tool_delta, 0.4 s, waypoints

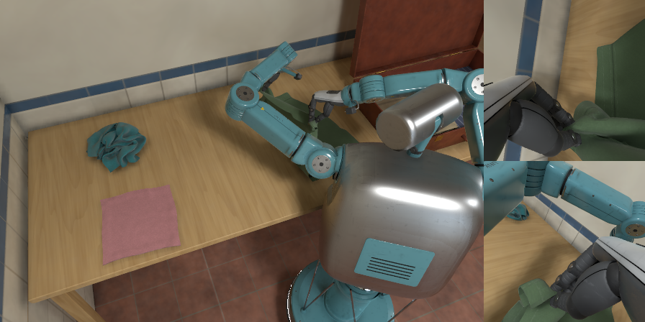R 238 866 883, -32 94 -10, -70 -16 69, 0, tips 13 36 124, 21 47 125, 4 47 126. L 94 965 1167, -42 89 -14, -10 -21 -97, 0, tips 16 -35 125, 21 -49 125, 8 -49 125. Base. Camera 1115, 0 78 63, 100 0 0

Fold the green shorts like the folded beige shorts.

R456477508496509505500t506533484i496478488m501488493 L523486500493487500501t503464483i497523488m498510495 B500500500
